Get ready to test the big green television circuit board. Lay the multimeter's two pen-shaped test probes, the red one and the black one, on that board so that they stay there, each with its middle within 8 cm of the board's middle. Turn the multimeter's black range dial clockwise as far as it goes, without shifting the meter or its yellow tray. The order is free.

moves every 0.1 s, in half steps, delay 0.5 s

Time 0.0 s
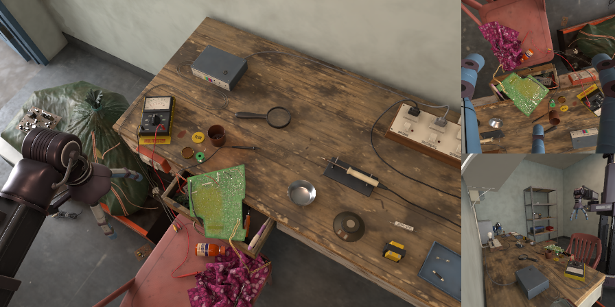C561 R411690325500600500477500597142t500418647i571541647m429541647e404628301

hold
R500504500
R500512500e500512500
R500526500e500528500
R500542500e500540500
R500558500e500552500
R500570500e500556500
R500572500e500558500
R500568500e500556500
R500570500e500556500
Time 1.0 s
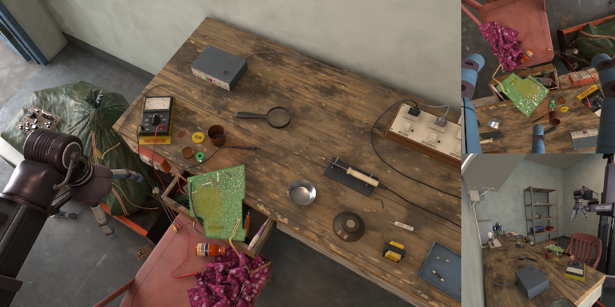C561 R411692325500600500477500597142t500418647i571541647m429541647e404630301

R500572500e500556500
R500570500e500556500
R500570500e500556500
R500568500e500556500
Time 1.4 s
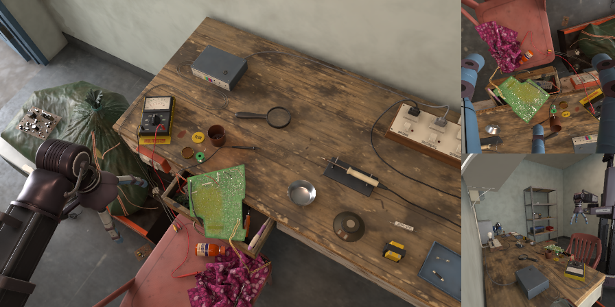C561 R411701325500600500477500597142t500418647i571541647m429541647e404639301

R500568500e500556500
R500570500e500556500
R500566498e500556500
R500558498e500556500
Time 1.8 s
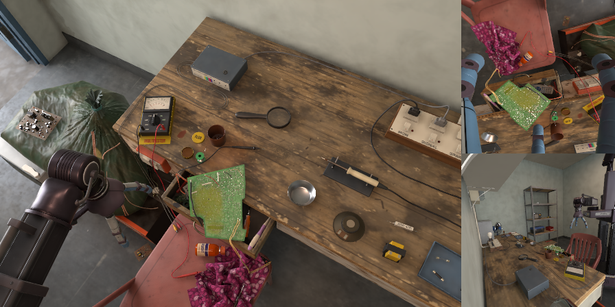C561 R411711325500600500477500597142t500418647i571541647m429541647e404649301

R500544500e500544500
R502526500
hold
hold
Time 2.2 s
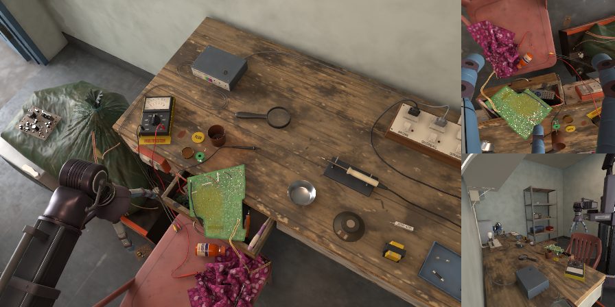C561 R411721325500600500477500597142t500418647i571541647m429541647e404659301

R500498500
hold
hold
hold
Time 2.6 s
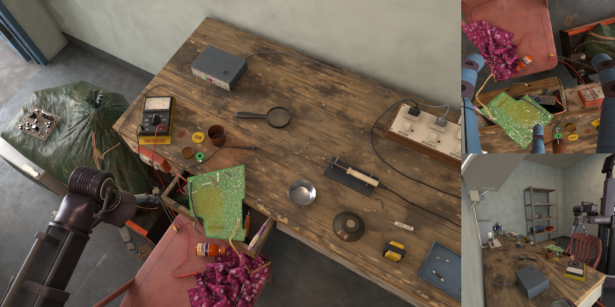C561 R411729325500600500477500597142t500418647i571541647m429541647e403668301

R501500526500490500500t500505500i495497500m505497500
R503500556500478500500t500511500i491495500m509495500
R507500598500460502500t500511500i490494500m510494500
R507500626500450502500t500510499i491495499m509495499
R507500644500442502500t500507500i491495500m509495500
R504500649500440502500t500505500i490495500m510495500
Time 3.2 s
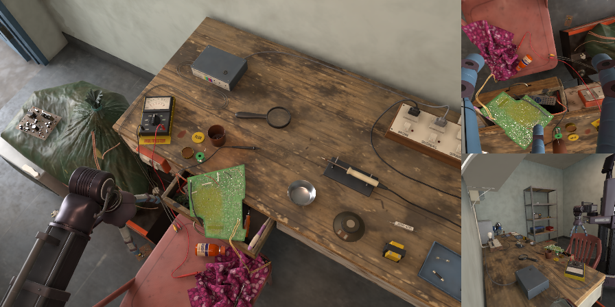C561 R411729325500600500477500597142t500418647i571541647m429541647e404668301

R502500649502440502500t500505500i490494500m510494500
R500500649503440504500t500506500i490494500m510494500
R498500650503440504500t500508500i490494500m510494500
R496500650503440504500t500508500i490494500m510494500
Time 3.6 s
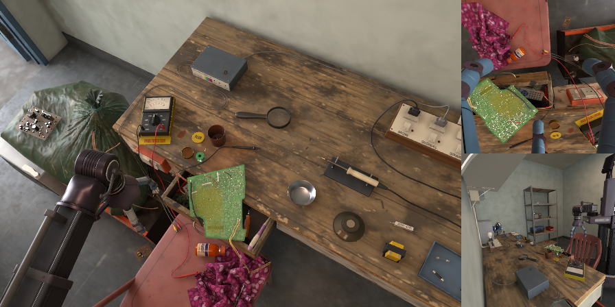C561 R412729338499600500460500592122t500431647i559534647m441534647e405668314

R494500650502442502500t500509500i490494500m510494500
R491500648502442502500t500509500i490494500m510494500
R490500649502442502500t500509500i489494500m511494500
R487500647504442503500t500510500i489494500m511494500
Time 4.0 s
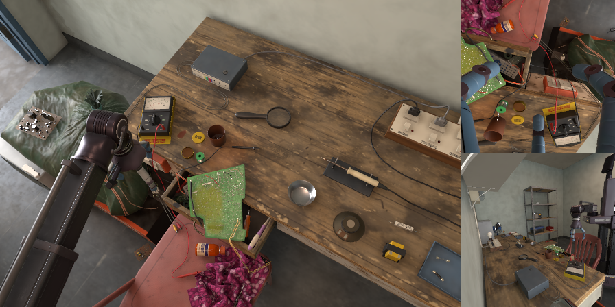C561 R412729364498600500430499572099t500438647i548528647m452528647e407668340

R488500639504444503500t500512500i489494500m511494500
R488500625504450501500t500512500i489494500m511494500
R489500598502460502500t500512500i495497500m505497500
R491500570502472500500t500513500i495497500m505497500
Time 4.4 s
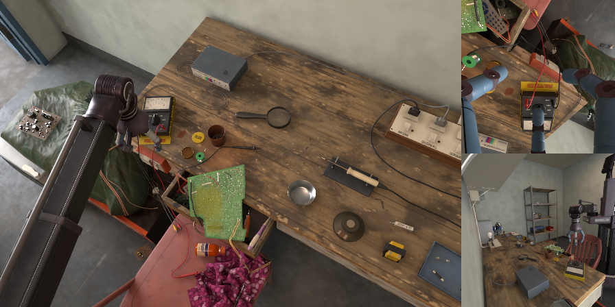C561 R411729389497600500410497543074t500449647i536521647m464521647e408668365

R495500537t500513500
Rt500503499i493496498m507496498
Rt500510495i483490491m517490491
R500500500t500502499i498498499m502498499
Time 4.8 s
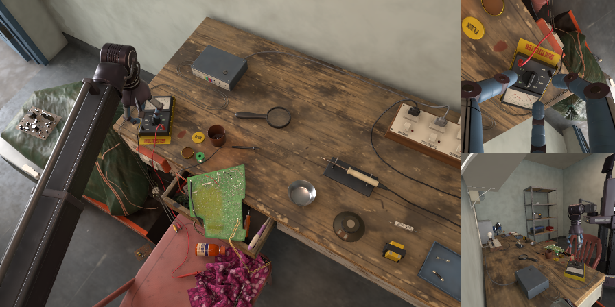C561 R409729413495600500401495512045t500463647i524514647m476514647e407668389

Rt500509498i493496497m507496497
Rt500512496i490494494m510494494
R500504500t500496502i506504503m494504503
R500516500t500494503i511506505m489506505e502518500
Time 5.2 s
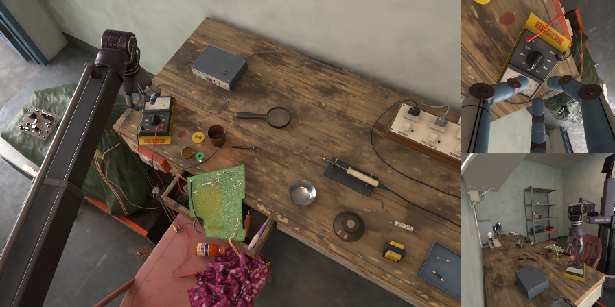C561 R407729423495600500400495499028t500476647i518511647m482511647e406668398

R500534500t500492504e502534500
R500554500e502548500
R500566500e500556500
R500570500e500558500
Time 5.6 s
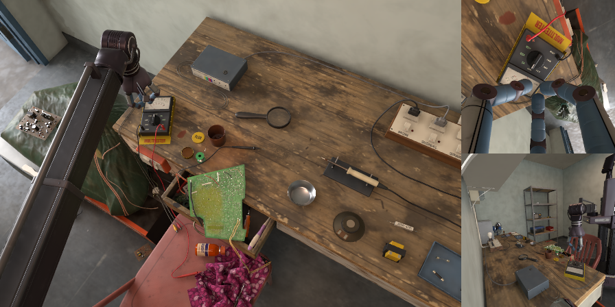C561 R407729423495600500400495499005t500485643i507504642m492504642e406668398

R500568500e500558500
R500560500e502556500
R502544500e502544500
hold
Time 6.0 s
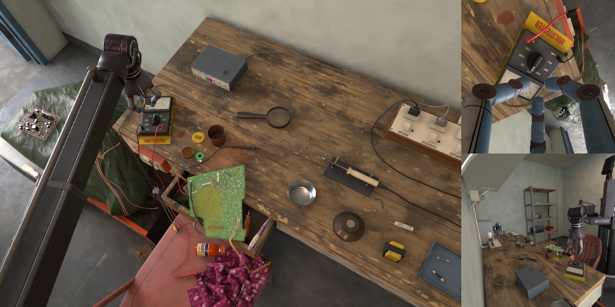C561 R407734423495600500400495499025t500479646i517510646m482510646e406672398

hold
R500498498
hold
hold
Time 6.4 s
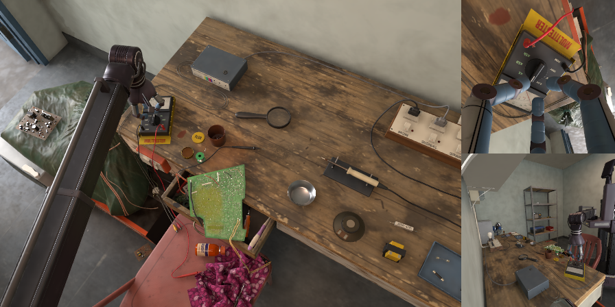C561 R407744423495600500400495499026t500479647i518510647m482510647e406682398

hold
hold
R500500500
R500502500
R500504500
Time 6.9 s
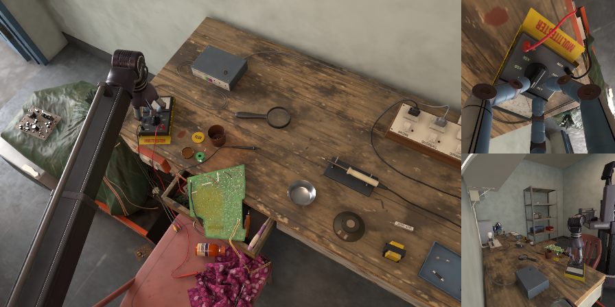C561 R407747423495600500400495499026t500479647i518510647m482510647e406685398

R500506500
R500508500
R500508500
R500510500
R500510500
R500512500
R500512500
R500512500
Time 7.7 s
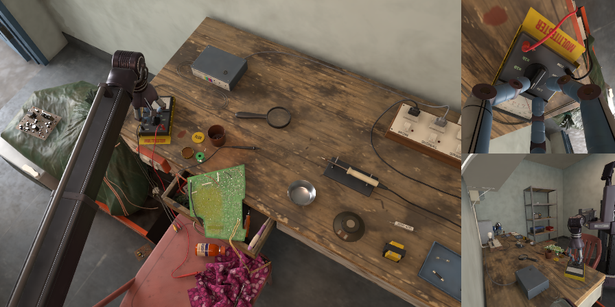C561 R407748423495600500400495499026t500479647i518510647m482510647e406686398

R500512500
R500512500
R500512500
R500500500e500500500
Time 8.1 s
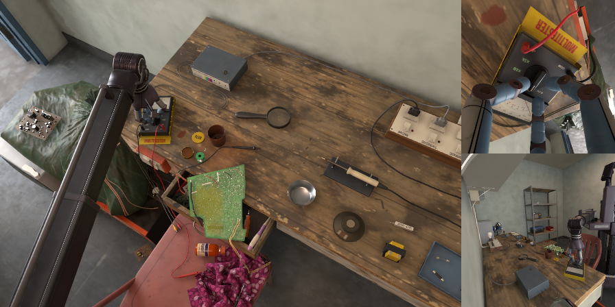C561 R407749423495600500400495499026t500479647i518510647m482510647e406688398

hold
Rt500498501
Rt500498501
Rt500498501
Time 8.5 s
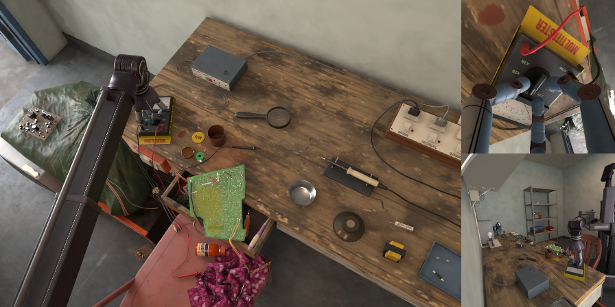C561 R407752423495600500400495499026t500479646i518510647m482510647e406690398

Ri499500500m501500500
R501500496500502500500t500504501i495498500m505498500
R503500492500504500500t500504500
R501500492500504502500t500505500i495497500m505497500
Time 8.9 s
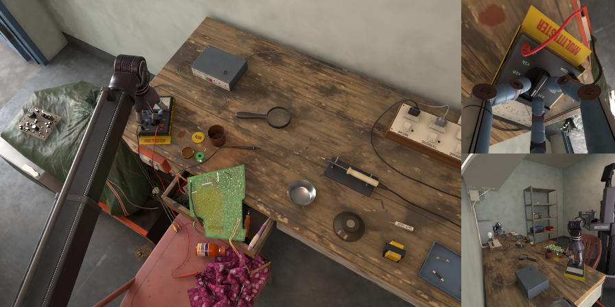C561 R407752423496600500400496499025t500480646i518510647m482510647e406690398

R501500494t500505500i495497500m505497500
R500500498500502500500t500504500i495497500m505497500
R500500498499500496500t500499500i495497500m505497500
R498500500499500492500i495496499m500499499
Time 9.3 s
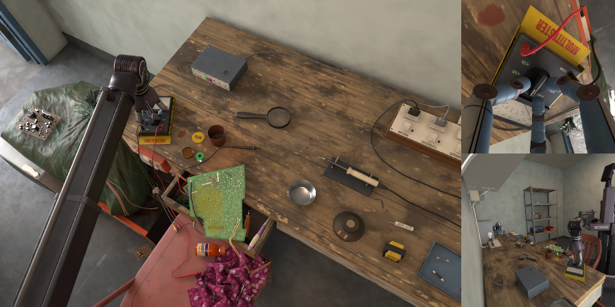C561 R408752422496600500400496500021t500481647i516510647m484509647e406690398

R498500500499500492500i494496499
R500500500499506494500i494496499
R500500502499516496500t500502500i498498499m501499500
R502500502500530498500t500506498i494496496m507496497
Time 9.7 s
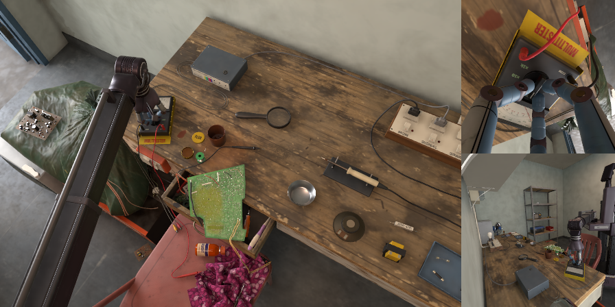C561 R408752422495600500400495501011t500486647i511508647m489507647e406690397

R503500504500544498500t500510496i489493492m512493494
R502500502502558500500t500511494i487491491m513492492
R502498502502570500500
R500498502500578500500t500511495m511491493
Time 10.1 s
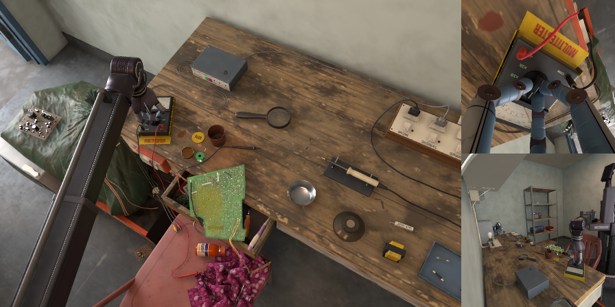C561 R407752421499600500400499503009t500483647i507505648m489506646e404690397

R500498502500584500500m512492493
R502500502500586500500i489492493
R502500502500588500500
R502500502500588500500
